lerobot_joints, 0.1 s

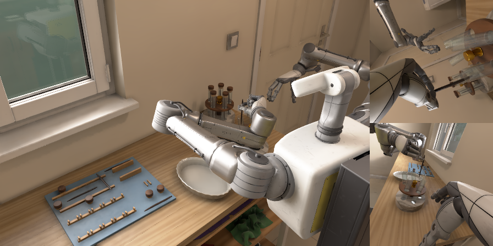R joints 60 85 -49 93 142 -76 -45, 560 -367 1025, -24 28 -93, 35 92 18, 104, tips 9 -10 133, 25 112 135, 6 113 135, -11 113 131. L joints 88 30 -93 137 -5 -95 29, 525 -89 1100, 96 14 -22, -16 98 -11, 0, tips 18 -42 122, 19 -60 125, 7 -48 69, -11 -45 62. Torso joints 668. Base. Camera -424 741 1799, 73 -42 -54, -50 -86 -1
{"right_j1.pos": 59.5, "right_j2.pos": 84.5, "right_j3.pos": -49.4, "right_j4.pos": 92.8, "right_j5.pos": 142.1, "right_j6.pos": -75.7, "right_j7.pos": -45.4, "right_grip.pos": 100, "right_thumb_x.pos": 8.8, "right_thumb_y.pos": -10.0, "right_thumb_z.pos": 133.1, "right_index_x.pos": 24.9, "right_index_y.pos": 112.3, "right_index_z.pos": 134.9, "right_middle_x.pos": 6.5, "right_middle_y.pos": 112.7, "right_middle_z.pos": 135.3, "right_ring_x.pos": -11.3, "right_ring_y.pos": 113.1, "right_ring_z.pos": 131.3, "left_j1.pos": 88.5, "left_j2.pos": 29.9, "left_j3.pos": -92.7, "left_j4.pos": 137.0, "left_j5.pos": -5.3, "left_j6.pos": -94.9, "left_j7.pos": 28.7, "left_grip.pos": 0, "left_thumb_x.pos": 18.3, "left_thumb_y.pos": -42.4, "left_thumb_z.pos": 121.8, "left_index_x.pos": 18.9, "left_index_y.pos": -59.9, "left_index_z.pos": 124.9, "left_middle_x.pos": 7.3, "left_middle_y.pos": -48.3, "left_middle_z.pos": 69.4, "left_ring_x.pos": -10.6, "left_ring_y.pos": -45.5, "left_ring_z.pos": 62.1, "t1.pos": 668.1, "forward.pos": 0.0, "left.pos": 0.0, "turn_left.pos": 0.0}

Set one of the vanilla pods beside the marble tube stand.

{"right_j1.pos": 59.5, "right_j2.pos": 84.5, "right_j3.pos": -49.4, "right_j4.pos": 92.9, "right_j5.pos": 142.1, "right_j6.pos": -75.6, "right_j7.pos": -45.3, "right_grip.pos": 100, "right_thumb_x.pos": 8.8, "right_thumb_y.pos": -9.9, "right_thumb_z.pos": 133.1, "right_index_x.pos": 24.9, "right_index_y.pos": 112.2, "right_index_z.pos": 134.9, "right_middle_x.pos": 6.5, "right_middle_y.pos": 112.7, "right_middle_z.pos": 135.4, "right_ring_x.pos": -11.4, "right_ring_y.pos": 113.0, "right_ring_z.pos": 131.4, "left_j1.pos": 85.2, "left_j2.pos": 28.6, "left_j3.pos": -96.1, "left_j4.pos": 135.3, "left_j5.pos": -10.3, "left_j6.pos": -94.8, "left_j7.pos": 29.3, "left_grip.pos": 0, "left_thumb_x.pos": 19.1, "left_thumb_y.pos": -48.0, "left_thumb_z.pos": 119.7, "left_index_x.pos": 19.4, "left_index_y.pos": -54.6, "left_index_z.pos": 122.2, "left_middle_x.pos": 7.2, "left_middle_y.pos": -48.3, "left_middle_z.pos": 69.3, "left_ring_x.pos": -10.5, "left_ring_y.pos": -44.6, "left_ring_z.pos": 62.6, "t1.pos": 668.0, "forward.pos": -0.1, "left.pos": 0.0, "turn_left.pos": 0.0}
